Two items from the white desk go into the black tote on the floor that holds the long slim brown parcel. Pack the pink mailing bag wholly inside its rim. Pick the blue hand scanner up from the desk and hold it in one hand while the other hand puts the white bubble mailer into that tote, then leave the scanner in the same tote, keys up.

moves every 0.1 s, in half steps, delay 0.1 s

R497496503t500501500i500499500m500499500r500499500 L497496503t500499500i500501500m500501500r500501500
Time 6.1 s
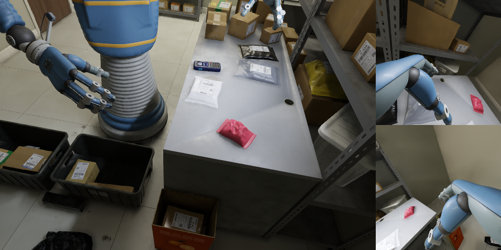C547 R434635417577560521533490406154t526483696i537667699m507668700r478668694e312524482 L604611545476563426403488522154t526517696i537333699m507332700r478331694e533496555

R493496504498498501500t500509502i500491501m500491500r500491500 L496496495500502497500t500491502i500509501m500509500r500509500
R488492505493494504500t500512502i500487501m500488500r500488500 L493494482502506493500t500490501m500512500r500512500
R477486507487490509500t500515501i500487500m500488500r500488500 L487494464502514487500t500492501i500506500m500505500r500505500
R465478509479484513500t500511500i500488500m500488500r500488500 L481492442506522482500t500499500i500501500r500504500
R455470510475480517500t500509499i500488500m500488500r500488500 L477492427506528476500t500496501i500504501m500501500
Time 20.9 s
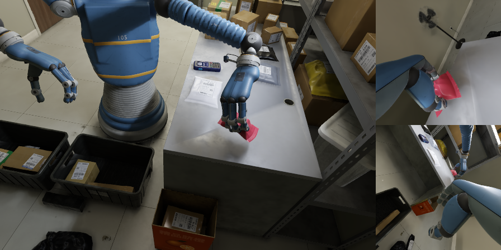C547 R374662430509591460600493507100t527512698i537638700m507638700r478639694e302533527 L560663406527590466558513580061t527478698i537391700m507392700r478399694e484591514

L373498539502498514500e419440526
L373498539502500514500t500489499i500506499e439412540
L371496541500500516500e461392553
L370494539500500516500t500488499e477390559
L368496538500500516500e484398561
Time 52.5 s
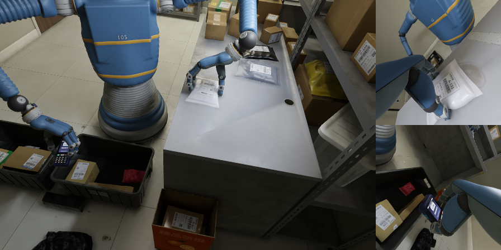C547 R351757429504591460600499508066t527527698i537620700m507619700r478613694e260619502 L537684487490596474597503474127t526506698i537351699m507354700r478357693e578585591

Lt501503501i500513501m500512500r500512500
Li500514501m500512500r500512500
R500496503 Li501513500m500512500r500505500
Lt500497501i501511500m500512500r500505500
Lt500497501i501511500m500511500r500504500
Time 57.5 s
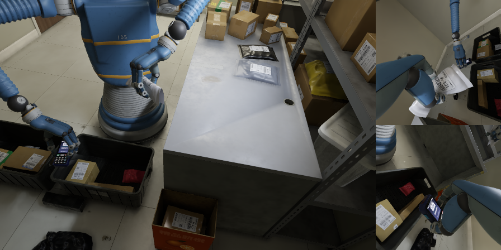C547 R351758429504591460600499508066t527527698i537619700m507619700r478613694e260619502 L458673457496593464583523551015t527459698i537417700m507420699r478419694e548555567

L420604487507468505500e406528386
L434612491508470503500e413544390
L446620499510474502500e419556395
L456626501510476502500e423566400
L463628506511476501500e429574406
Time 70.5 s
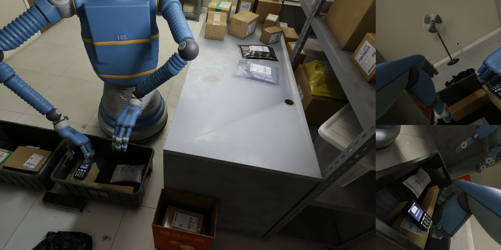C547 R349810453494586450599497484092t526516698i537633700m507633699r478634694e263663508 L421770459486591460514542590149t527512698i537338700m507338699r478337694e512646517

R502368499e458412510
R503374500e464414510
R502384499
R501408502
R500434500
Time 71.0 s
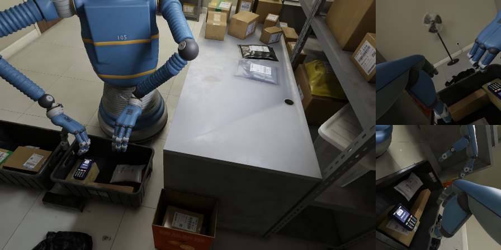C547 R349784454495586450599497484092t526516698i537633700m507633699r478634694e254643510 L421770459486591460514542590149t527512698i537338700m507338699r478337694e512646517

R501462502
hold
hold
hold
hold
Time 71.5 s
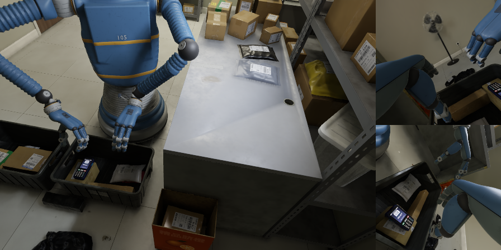C547 R349777454494587450599497484092t526516698i537633700m507633699r478634694e252637511 L421770459486591460514542590149t527512698i537338700m507338699r478337694e512646517

hold
hold
hold
hold
hold
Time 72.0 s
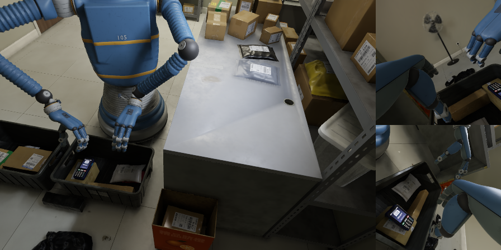C547 R349777454494587450599497484092t526516698i537633700m507633699r478634694e252637511 L421770459486591460514542590149t527512698i537338700m507338699r478337694e512646517

hold
hold
hold
hold
hold
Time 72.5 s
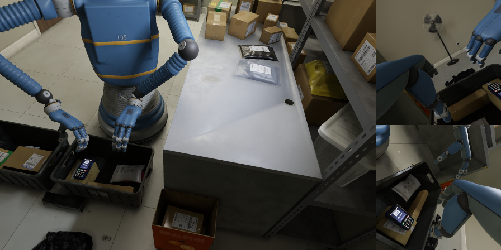C547 R349777454494587450599497484092t526516698i537633700m507633699r478634694e252637511 L421770459486591460514542590149t527512698i537338700m507338699r478337694e512646517

done
